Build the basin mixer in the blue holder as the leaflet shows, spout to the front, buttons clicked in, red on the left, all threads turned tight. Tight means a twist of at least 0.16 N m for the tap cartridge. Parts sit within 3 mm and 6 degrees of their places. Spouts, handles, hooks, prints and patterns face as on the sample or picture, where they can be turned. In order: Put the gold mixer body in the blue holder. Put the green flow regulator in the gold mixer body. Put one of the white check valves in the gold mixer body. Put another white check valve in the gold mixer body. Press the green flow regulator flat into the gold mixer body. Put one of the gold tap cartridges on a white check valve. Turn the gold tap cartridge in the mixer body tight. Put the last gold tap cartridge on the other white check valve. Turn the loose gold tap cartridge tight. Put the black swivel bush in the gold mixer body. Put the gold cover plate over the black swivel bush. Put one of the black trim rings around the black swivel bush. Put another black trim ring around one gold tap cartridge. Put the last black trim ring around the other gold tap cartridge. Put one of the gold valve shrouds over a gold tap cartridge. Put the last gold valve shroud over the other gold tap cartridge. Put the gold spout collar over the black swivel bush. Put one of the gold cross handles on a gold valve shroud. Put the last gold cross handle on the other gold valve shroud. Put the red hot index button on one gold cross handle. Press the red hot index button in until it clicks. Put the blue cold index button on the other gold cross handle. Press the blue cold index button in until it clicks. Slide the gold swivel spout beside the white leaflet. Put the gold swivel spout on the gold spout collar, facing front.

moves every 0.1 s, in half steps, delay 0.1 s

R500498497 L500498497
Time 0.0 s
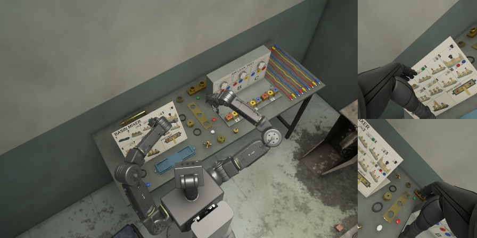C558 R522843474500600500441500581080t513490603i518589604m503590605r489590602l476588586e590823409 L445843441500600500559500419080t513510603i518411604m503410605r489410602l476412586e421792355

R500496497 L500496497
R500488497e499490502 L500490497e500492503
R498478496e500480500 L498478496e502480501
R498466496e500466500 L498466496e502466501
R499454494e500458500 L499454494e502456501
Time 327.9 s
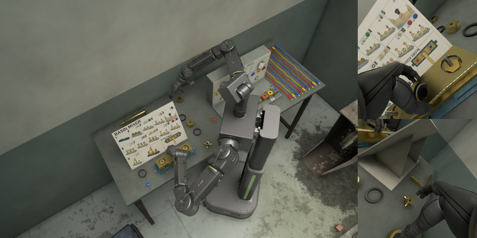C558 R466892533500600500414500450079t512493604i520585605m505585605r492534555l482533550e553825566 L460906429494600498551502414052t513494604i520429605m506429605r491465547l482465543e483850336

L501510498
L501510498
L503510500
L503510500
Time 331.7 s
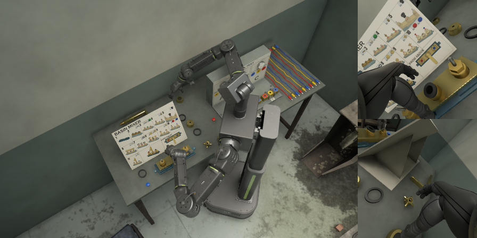C558 R466892533500600500414500450079t512493604i520585605m505585605r492534555l482533550e553825566 L460901426494600498551502414079t512507604i520415605m506415605r492466555l482467550e485847333

L466460383503500493500
L464480379502500494500
L464490382502500494500
L470496399
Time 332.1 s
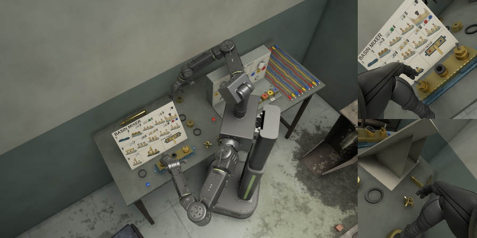C558 R466892533500600500414500450079t512493604i520585605m505585605r492534555l482533550e553825566 L454892406498600500551501414079t512507604i520415605m506415605r492466555l482467550e498835321

L478498421
L489498453
hold
L499500494
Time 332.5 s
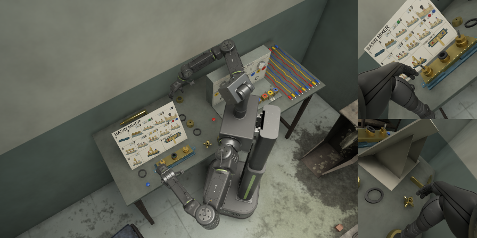C558 R466892533500600500414500450079t512493604i520585605m505585605r492534555l482533550e553825566 L450892393499600500551501414079t512507604i520415605m506415605r492466555l482467550e507830317

L501500498
hold
hold
R503492500e498494499 L503492500e497494500
R503480500e498480499 L503480500e497482500
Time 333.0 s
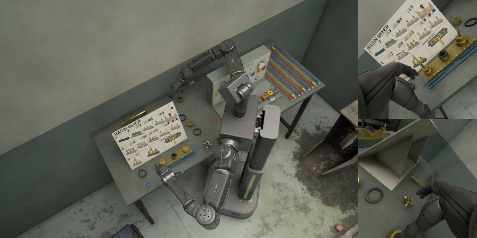C558 R466892533500600500414500450079t512493604i520585605m505585605r492534555l482533550e553825566 L450892393499600500551501414079t512507604i520415605m506415605r492466555l482467550e507830316

R503464500e497464500 L503464500e497466500
R503448500e498452499 L503448500e497454500
R501434498e500446500 L503434500e500446500
R501436498e500446500 L503436500e499446502
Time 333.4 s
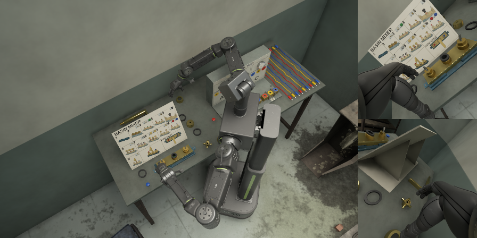C558 R466887533500600500414500450079t512493604i520585605m505585605r492534555l482533550e553820566 L450887393499600500551501414079t512507604i520415605m506415605r492466555l482467550e507825316

R501442498e498448499 L501442498e497448500
R503448500e497448500 L501450498e496450502
R502446501e498448499 L500446500e496450502
R503446500e498448499 L502446501e497450500
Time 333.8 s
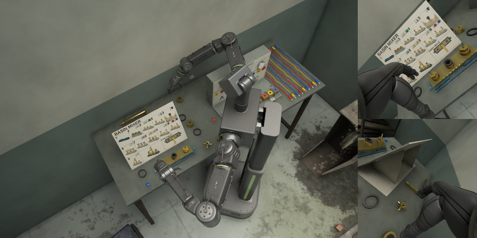C558 R466875533500600500414500450079t512493604i520585605m505585605r492534555l482533550e553811566 L450875393499600500551500414079t512507604i520415605m506415605r492466555l482467550e507816316

R503448500e497450500 L503448500e497450500
R503450500e497450500 L503450500e497450500
R503450500e496448499 L503450500e497450500
R501450498e497448500 L503450500e497450500
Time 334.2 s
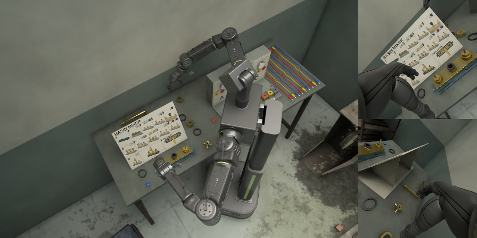C558 R466867533500600500414500450079t512493604i520585605m505585605r492534555l482533550e553802566 L450866393499600500551501414079t512507604i520415605m506415605r492466555l482467550e507807316

R501454498e496450499 L503454500e496450502
R501466498e493458499 L501466498e496458502
R503482500
hold
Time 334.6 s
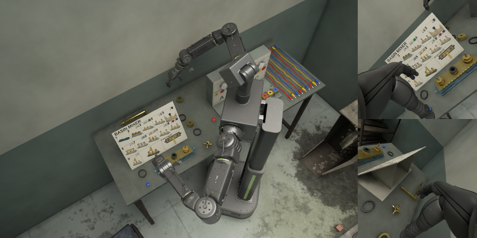C558 R466859533500600500414500450079t512493604i520585605m505585605r492534555l482533550e553793566 L450859393499600500551501414079t512507604i520415605m506415605r492466555l482467550e507798316

hold
hold
hold
R505508491500496500500
R508522481500490500500 L503498500
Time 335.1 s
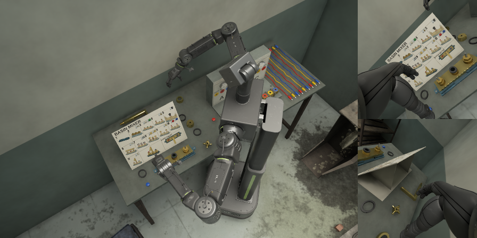C558 R466859533500600500414500450079t512493604i520585605m505585605r492534555l482533550e553792566 L449859393499600500551501414079t512507604i520415605m506415605r492466555l482467550e507797316

R511552468500478500500
R512576456500468500500
R513592452500458500500
R515596453500456500500
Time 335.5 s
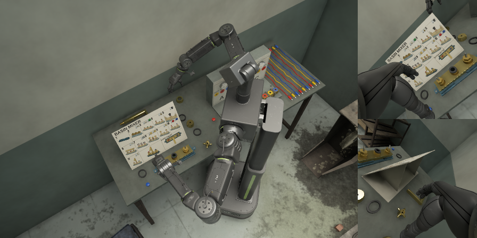C558 R467869527500600500421500438079t512493604i520585605m505585605r492534555l482533550e549794566 L450859393499600500551501414079t512507604i520415605m506415605r492466555l482467550e507797316

R513592454499454502500
R514588457499454502500e445546482
R514586457499452502500
R514588457502452501500
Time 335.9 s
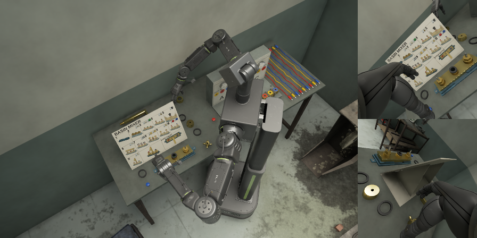C558 R469883521500600500438500421079t512493604i520585605m505585605r492534555l482533550e541801564 L449859393499600500551501414079t512507604i520415605m506415605r492466555l482467550e507797316

R514590457502452501500
R514594457502454501500
R512598459500454500500
R512600459500458500500e452572454
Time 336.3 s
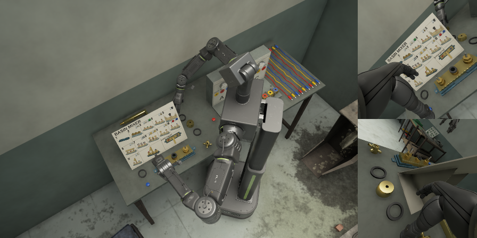C558 R471901512500600500466500406079t512493604i520585605m505585605r492534555l482533550e532812559 L449859393499600500551501414079t512507604i520415605m506415605r492466555l482467550e507797316

R509588469499468502500e461562456
R508570481500480503500
R505542491
R504520498502496501500
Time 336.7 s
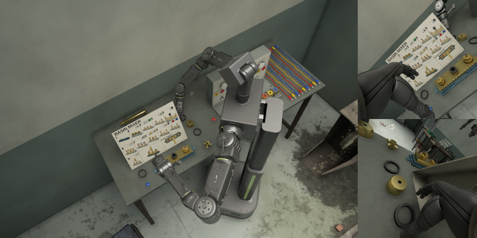C558 R472916507500600500484500401079t512493604i520585605m505585605r492534555l482533550e526823552 L449859392499600500551501414079t512507604i520415605m506415605r492466555l482467550e507797316

hold
hold
hold
R502508501t501504500i500496500m500497500
R500518503t501506500i500494500m500495500
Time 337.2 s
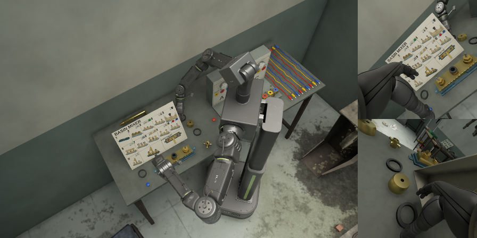C558 R473918507500600500485500401079t512493604i520585605m505585605r492534555l482533550e525825551 L450859393499600500551501414079t512507604i520415605m506415605r492466555l482467550e507797316

R499528504i500494500m500495500
R499532504t500505500i500494500m500495500
R500526503t500506500i500494500m500495500
R503520500t500506500i500494500m500495500
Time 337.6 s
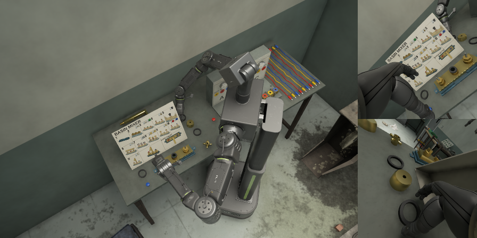C558 R472922508500600500485500401066t513499604i520578605m505580605r492534555l482533550e525828549 L450859393499600500551501414079t512507604i520415605m506415605r492466555l482467550e507797316

Rt500506500i500494500m500495500
Rt500506500i500494500m500495500
R502500501t500505500i500495500m500495500
Rt500501500i500499500m500495500
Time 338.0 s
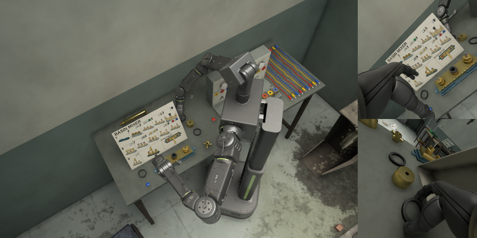C558 R472924508500600500485500401053t513506604i520570605m505574605r492534555l482533550e524830547 L450859392499600500551501414079t512507604i520415605m506415605r492466555l482467550e507797316

Rm500495500
Rm500495500
Rm500495500
Rt500508500i500497500m500498500
Rt501516499i500493500m500495499r500500498l500500498
Rt501521498i499491500m500492499
Ri499491499r500500497l501500498
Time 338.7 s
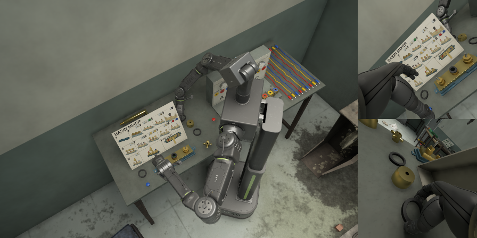C558 R472924508500600500485500401050t513507604i520569605m505570605r492534555l482533550e525830547 L450859392499600500551501414079t512507604i520415605m506415605r492466555l482467550e507797316

Rt501519498i499489499m500490499l501501498
Rm500490498r500500498
Rr500500498l500500498
hold
Rr500500498l500500498
hold
R503496500t501520497r500500498l500501498
R507482495
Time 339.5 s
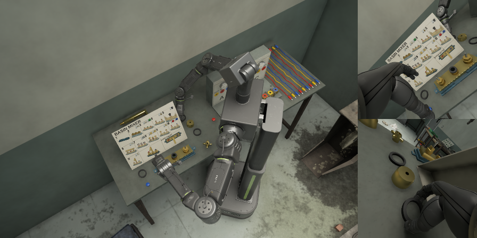C558 R472924508500600500485500401048t513508605i520568605m505569605r492534550l482534544e524830547 L450859392499600500551501414079t512507604i520415605m506415605r492466555l482467550e507797316

R514464488
R533448468500498500500r500501499l500501499
R555440444e512448533
R576440425498496499500e505442529
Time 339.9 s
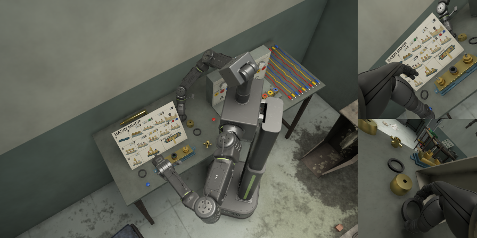C558 R474920506500600501485501401048t513508605i520568605m505570605r492534548l482534543e526826550 L449859393499600500551501414079t512507604i520415605m506415605r492466555l482467550e507797316

R583442415498496499500
R588446412498496499500r499501499e494456513
R591448409498494499500e500470510
R591450409498494499500e505488507
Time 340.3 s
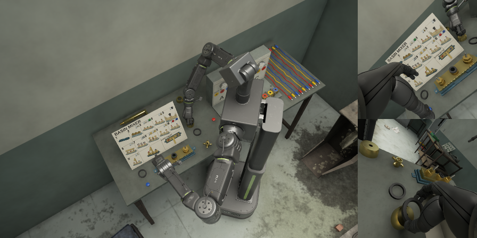C558 R489909491500600501487501401048t513508605i520568605m505570605r492535547l482535543e526816555 L450859392499600500551501414079t512507604i520415605m506415605r492466555l482467550e507797316

R589452408498494499500e506504502
R585452404498494499500
R574450398
R545452390499496502500
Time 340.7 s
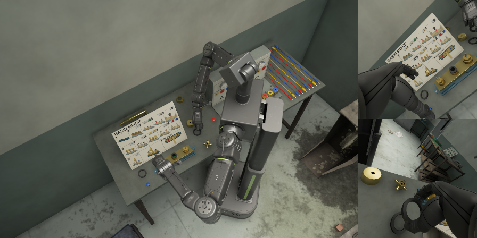C558 R504900475500600500491500400048t513508605i520568605m505570605r491535547l482535543e527816555 L450859393499600500551501414079t512507604i520415605m506415605r492466555l482467550e507797316

R512458386499496502500
R467468391499494502500
R431478401500494500500
R404488415500494500500
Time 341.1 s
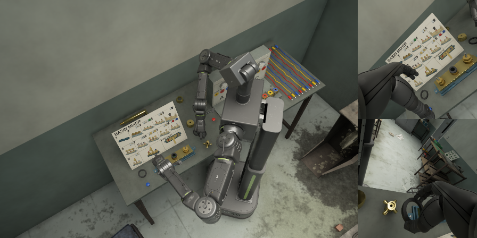C558 R504894456500600500494500400048t513508605i520568605m505570605r491535547l482535543e520823548 L450859392499600500551501414079t512507604i520415605m506415605r492466555l482467550e507797316

R392492427
R389496434499496502500
R386498437499496502500
R385502439499494502500
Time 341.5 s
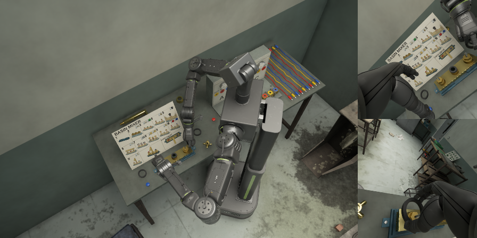C558 R486893443500600501497501400048t513508605i520568605m505570605r491535547l482535543e505822534 L449859392499600500551501414079t512507604i520415605m506415605r492466555l482467550e507797316

R385510439
R391524444499496502500
R406540451
R437552470499498502500
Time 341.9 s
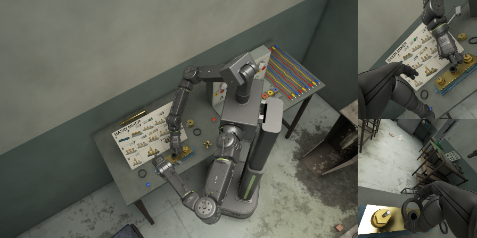C558 R468894433501600501500501400048t513508605i520568605m505570605r491535547l482535543e496824518 L449859392499600500551501414079t512507604i520415605m506415605r492466555l482467550e507797316

R470556486e502534450
R493540499
R502522504
R502506504500500503500
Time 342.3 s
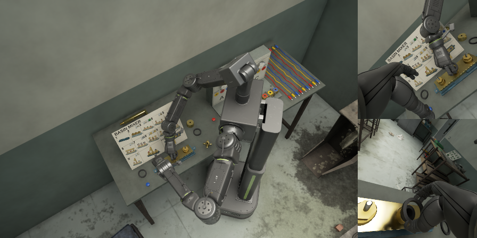C558 R460903428501600500501500400048t513508605i520568605m505570605r491535547l482535543e496830508 L449859392499600500551501414079t512507604i520415605m506415605r492466555l482467550e507797316

hold
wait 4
R503498502
R503498502
hold
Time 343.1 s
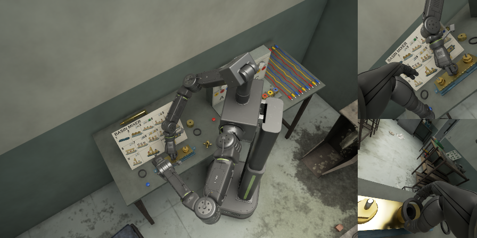C558 R460904429500600500501500400048t513508605i520568605m505570605r491535547l482535543e496830508 L449859392499600500551501414079t512507604i520415605m506415605r492466555l482467550e507797316

R503498502
Rt502519498i498490499r500501500
hold
R504500501
R504504501
R506508499
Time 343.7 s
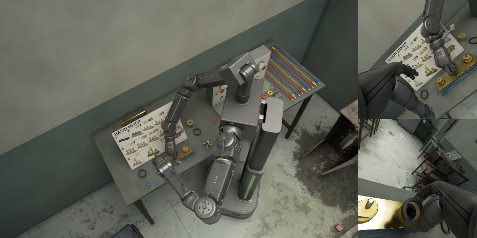C558 R460904429500600500501500400048t513508605i520569605m505569605r491536547l482535543e496830508 L449859392499600500551501414079t512507604i520415605m506415605r492466555l482467550e507797316

R504510501
R503512500
R502512501
R503512500
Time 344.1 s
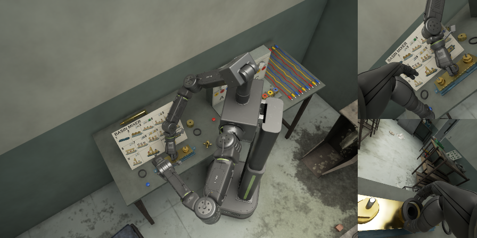C558 R460906429500600500501500400048t513508605i520569605m505569605r491536547l482535543e496831507 L449859392499600500551501414079t512507604i520415605m506415605r492466555l482467550e507797316

R503512502
R503512502
R503512502
R502512501
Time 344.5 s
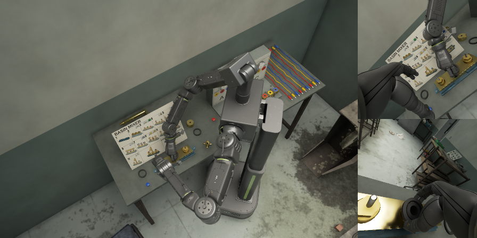C558 R460908429500600500501500400048t513508605i520569605m505569605r491536547l482535543e497833506 L449859392499600500551501414079t512507604i520415605m506415605r492466555l482467550e507797316

R503512500t500520497m500491499
R502512501
R503512502
R503512502
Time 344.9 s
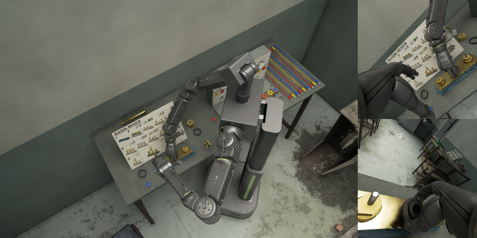C558 R460911429500600500501500400048t513508605i520569605m505569605r491536547l482535543e497834505 L449859392499600500551501414079t512507604i520415605m506415605r492466555l482467550e507797316

R504512501
R503510500
hold
hold
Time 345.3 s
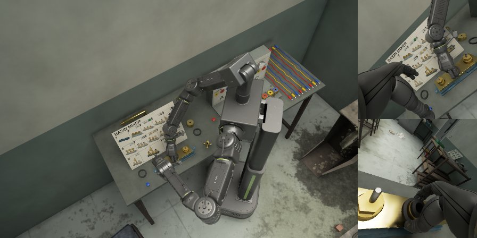C558 R460913429500600500501500400048t513508605i520569605m505570605r491536547l482535543e498836504 L449859392499600500551501414079t512507604i520415605m506415605r492466555l482467550e507797316

hold
Rt500510499i500495499m500495499
Rt500499500i500499500m500499500
Ri500501500m500501500
Rt500499500i500502500m500502500
Rt500499500i500503500m500503500
Rt500498500i500503500m500504500
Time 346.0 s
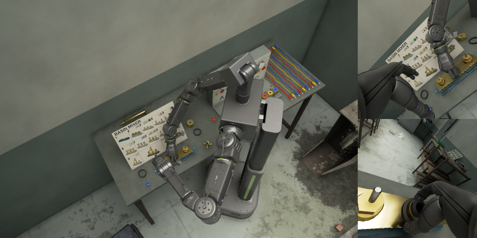C558 R460913429500600500501500400052t512506604i520570605m505570605r491536547l482535543e498836504 L449859392499600500551501414079t512507604i520415605m506415605r492466555l482467550e507797316

Rt500493500i500508500m500510500r500498502l500499503
Rt500488500i500513500m500517500r500498503
Rt500489500i500512500m500518499r500498506l500498505
hold
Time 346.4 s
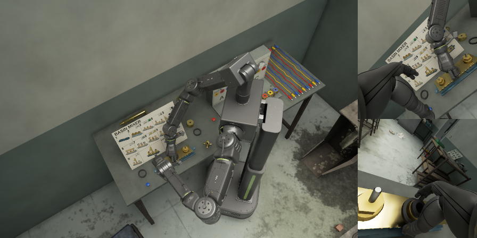C558 R460913429500600500501500400062t512502605i520576605m505576605r491535548l482534544e498836504 L449859392499600500551501414079t512507604i520415605m506415605r492466555l482467550e507797316

Rm500501500l500500502
Rm500496501r500500502l501500501
Rr500500502l501500501
Rm500497500l501500502
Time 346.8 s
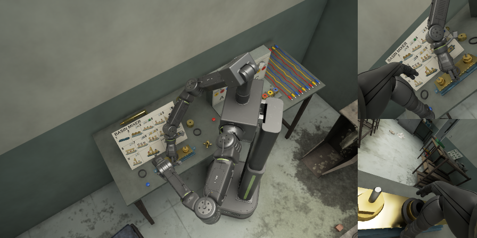C558 R460913429500600500501500400080t512493604i520586605m505590605r491534553l481533548e498836504 L449859392499600500551501414079t512507604i520415605m506415605r492466555l482467550e507797316

R503488502
R503470502l500500501
R505444507 L508500509
R510416513e481446543 L517500524500502500500
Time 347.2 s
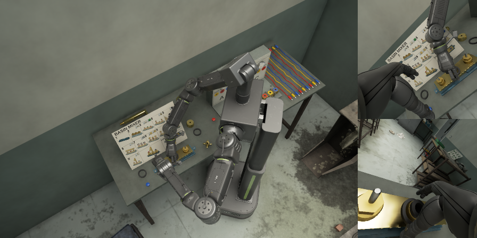C558 R460912429500600500501500400080t512493604i520586605m505586605r491534555l482533550e498835505 L449859392499600500551501414079t512507604i520415605m506415605r492466555l482467550e507797316

R521406535e486436566 L529512547500508500500
R537414560e501438588 L544530573500512500500
R554436587e523452603 L554548592500518500500
R561458603e539462608 L562558606500520500500
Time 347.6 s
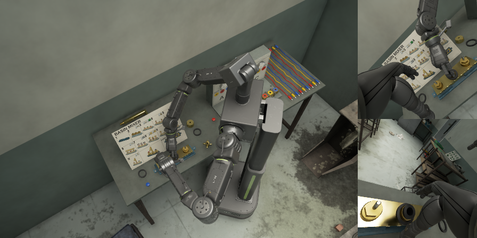C558 R462899432499600500501500400080t512493604i520586605m505586605r491534555l482533550e496825516 L452860397499600500549501413079t512507604i520415605m506415605r492466555l482467550e504799318

R568478611e553472607 L565564608500524500500
R568492613e562480601 L565566608500524500500
R567498615e570484595 L564566605500526500500
R561500616e578484591 L564564605500526500500
